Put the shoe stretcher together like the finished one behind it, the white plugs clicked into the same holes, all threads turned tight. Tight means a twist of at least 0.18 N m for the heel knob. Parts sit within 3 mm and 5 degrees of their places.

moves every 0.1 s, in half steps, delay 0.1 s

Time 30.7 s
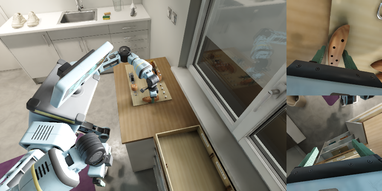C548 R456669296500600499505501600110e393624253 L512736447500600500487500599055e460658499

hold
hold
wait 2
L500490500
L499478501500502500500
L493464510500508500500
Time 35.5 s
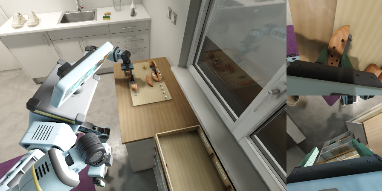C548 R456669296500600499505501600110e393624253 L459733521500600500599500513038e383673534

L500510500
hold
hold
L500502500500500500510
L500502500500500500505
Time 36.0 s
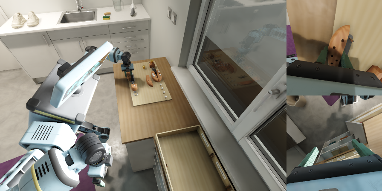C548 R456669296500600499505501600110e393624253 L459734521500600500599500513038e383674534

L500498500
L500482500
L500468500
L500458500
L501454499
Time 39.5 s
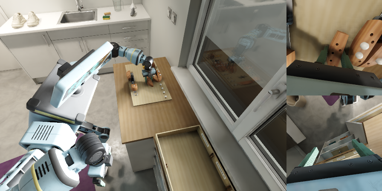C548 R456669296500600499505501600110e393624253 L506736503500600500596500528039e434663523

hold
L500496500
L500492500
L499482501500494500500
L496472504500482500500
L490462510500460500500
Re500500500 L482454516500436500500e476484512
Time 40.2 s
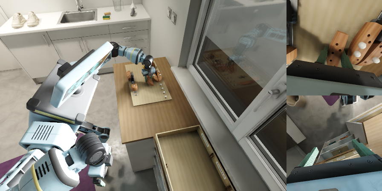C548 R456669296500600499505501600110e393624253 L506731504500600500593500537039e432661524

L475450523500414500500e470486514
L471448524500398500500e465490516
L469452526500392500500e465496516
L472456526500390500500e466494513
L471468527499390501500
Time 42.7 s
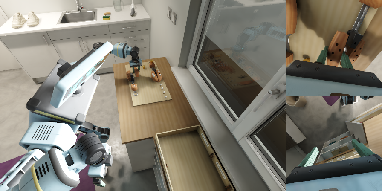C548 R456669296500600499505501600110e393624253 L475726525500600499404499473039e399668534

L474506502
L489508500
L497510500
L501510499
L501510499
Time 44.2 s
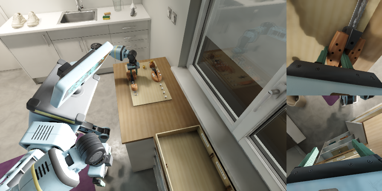C548 R456669296500600499505501600110e393624253 L472734525500600500404500473039e396669534

hold
hold
L500500500
L500498500500500500510
L500498500500500500505
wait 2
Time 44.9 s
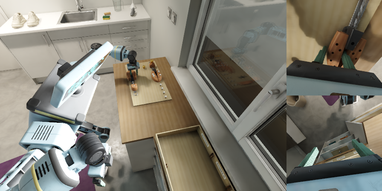C548 R456669296500600499505501600110e393624253 L472734525500600500404500473043e396669534

L500498500
L500484500
L500470500
L500460500
L501458499500502500500
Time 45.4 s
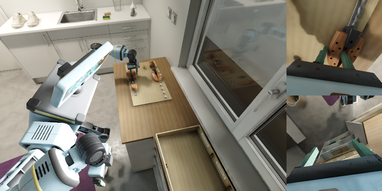C548 R456669296500600499505501600110e393624253 L472731525500600500404500473044e395669534

L509464495500508500500
L522474488500518500487
L549480471499544501500
L578484455500568500500
L600486443500588500500e608474478
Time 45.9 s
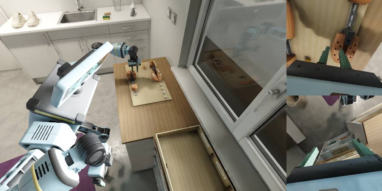C548 R456669296500600499505501600110e393624253 L477722522500600499400500490031e401667534

L611490435500598500500e619472469
L616494433500602500500e620474456
L616500433501604499500e617482446
L616504433501604499500e613486433
L613510433500602500500e612494421
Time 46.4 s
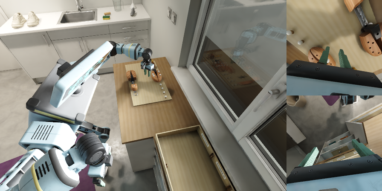C548 R456669296499600499505501600110e393624253 L507720505499600499430500572031e432661524

L604514439500594500500
L590520447500580497500
L561522465500554497500
L532520484500530500500
L513518496500512500500
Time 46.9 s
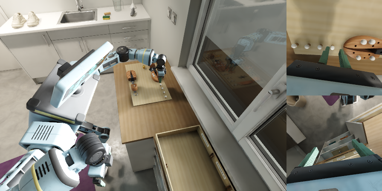C548 R456669296499600499505501600110e393624253 L533725490499600500503500600031e458663503

L503518500
L500512500
hold
hold
hold
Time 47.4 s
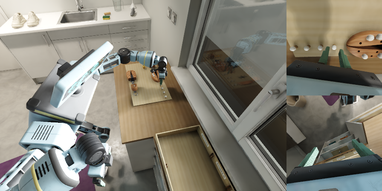C548 R456669296500600499505501600110e393624253 L533728490499600500506500600031e458664502

L501510501
L503520500
L501524499
L501522499
L501516501
L500510500
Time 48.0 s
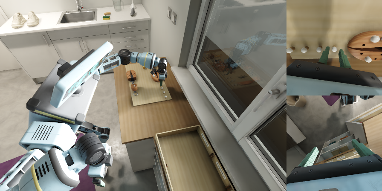C548 R456669296500600499505501600110e393624253 L534732490499600500506500600031e459666501

hold
L500502500
L501500501500500500469
L500500500
hold
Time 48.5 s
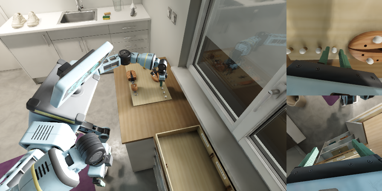C548 R456669296500600499505501600110e393624253 L534734490499600500506500600030e459667501

hold
hold
hold
L500496500
L500490500
L500484500
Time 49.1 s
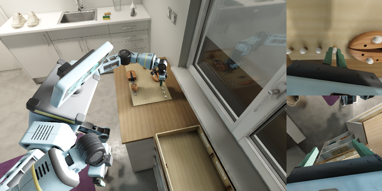C548 R456669296500600499505501600110e393624253 L534733489499600500506500600014e459666501

L499478501
L490470507e490476512
L478460515e478472526
L451450532
L423444552
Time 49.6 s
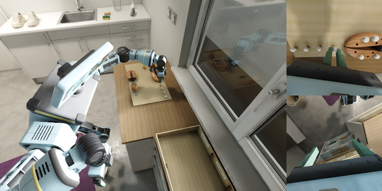C548 R456669296499600500505500600110e393624253 L528724493499600500506500600014e453661508

L403446566
L391454571
L387474572
L386492574e385512558
L387510575e385518550
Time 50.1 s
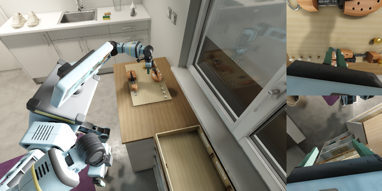C548 R456669296500600500505500600110e393624253 L503714510500600500506500600014e431660525

L388524574
L397532568
L410532559
L441526539
L468520521
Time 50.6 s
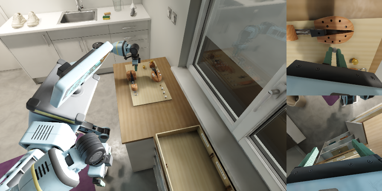C548 R456669296500600500505500600110e393624253 L475721528500600500506501600014e398667534

L488510508
hold
hold
L498502504
L497504506
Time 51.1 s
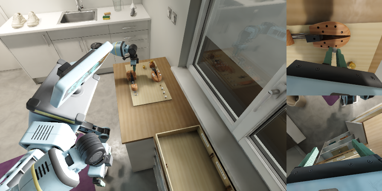C548 R456669296500600500505501600110e393624253 L473722529499600500506500600014e397667534

L494506505
L494508505
L497510503
L500510500
L500510500
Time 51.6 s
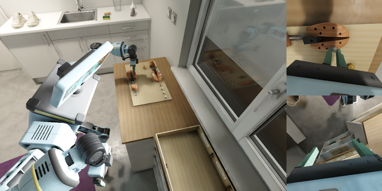C548 R456669296500600499505501600110e393624253 L472724530499600500506500600014e396668534

L500510500
hold
hold
hold
L500504500
L500510500
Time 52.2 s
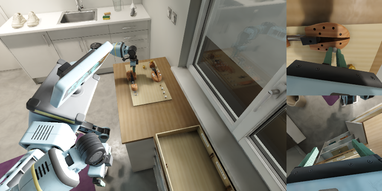C548 R456669296500600499505501600110e393624253 L472726530499600500506500600014e396668534

L501516501
L501516501
L500522500
L500528500
L497528500
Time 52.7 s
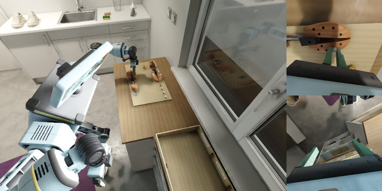C548 R456669295500600500505500600110e393624253 L473727530500600500506500600014e396668534

L494522500
L494512500
L494502500500500503510
L497500500500500503506
hold
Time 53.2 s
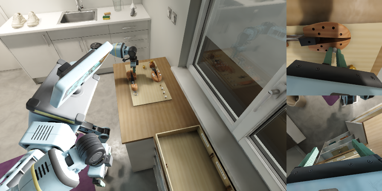C548 R456669296499600500505501600110e393624253 L473727530500600500506500600015e396668534

L500500500500500500500
hold
hold
L500490500
L500480500
L500474500
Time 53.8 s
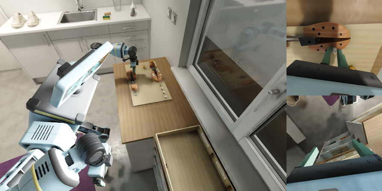C548 R456669296500600499505501600110e393624253 L472726530499600500506500600020e396668534

L500474500
L506478495
L516484485500500500511
L541488467
L566490447
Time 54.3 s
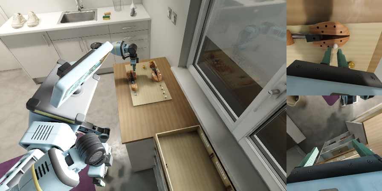C548 R456669296500600499505501600110e393624253 L475720528499600500506500600027e400667534

L586490428
Re501500501 L598492417e606474473
L604494415e612470462
L604494415e612474453
L601504414e608484443
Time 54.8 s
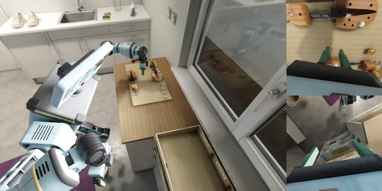C548 R456669296499600499505501600110e393624253 L500718508499600500506500600031e429660526

L601512414e606488434
L602520416
L602526416
L590530424
L574530436
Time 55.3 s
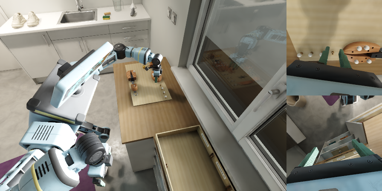C548 R456669296500600499505501600110e393624253 L527723485498600500506500600031e456661504

L550524459
L526516481
L510508496
hold
hold
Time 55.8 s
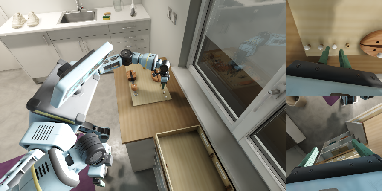C548 R456669296500600499505501600110e393624253 L537728477499600500506500600031e463664496

L499510501
L499520501
L499526501
L500524500
L500516500
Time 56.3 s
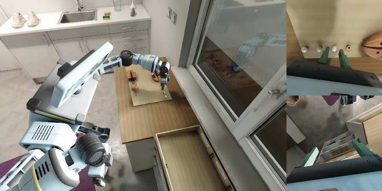C548 R456669296500600499505501600110e393624253 L536733477499600500506500600031e463666496

L500508500
L500504500
hold
L500500500500500500469
hold
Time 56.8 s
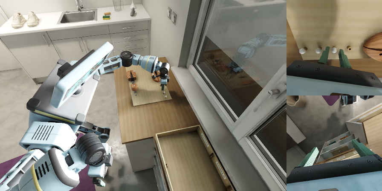C548 R456669296500600499505501600110e393624253 L536734477499600500506500600027e463667496

hold
hold
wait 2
L500496500
L500490500e500490500
L500484500e500486500
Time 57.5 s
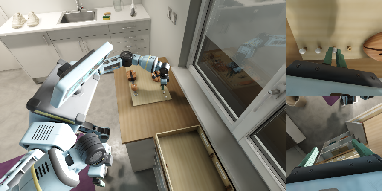C548 R456669296500600499505501600110e393624253 L536734477499600500506500600014e463666496

L497480500
L491474503
L481470509
L455464525
L425462540
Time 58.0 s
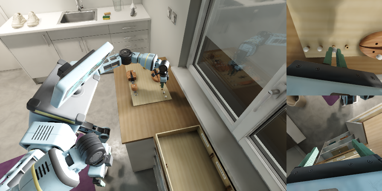C548 R456669296499600500505501600110e393624253 L533727479499600500506500600014e458662502

L399460550e412476593
L385464555e400486593
L380474559e388496582
L379486561
L378496559
